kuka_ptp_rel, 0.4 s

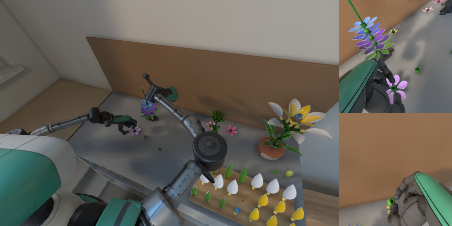R joints 111 40 -96 91 54 -73 113, 688 -160 164, 32 30 -90, 69 -72 1, 2, tips 18 34 107, 19 57 108, 6 45 64, -10 43 57, -22 42 52. L joints 84 47 -82 106 77 -48 29, 521 32 38, -19 -26 -95, -82 57 0, 11, tips 17 -28 106, 17 -66 107, 6 -43 74, -10 -40 66, -21 -39 59. Torso joints 172. Base. Camera 101 -352 761, 61 20 -76, 19 -98 -10

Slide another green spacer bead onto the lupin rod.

R: PTP_REL {A1 2.86, A2 -1.34, A3 5.04, A4 -0.67, A5 8.64, A6 3.70, A7 -15.68}
R: GRIP(0.4)
L: GRIP(10.9)
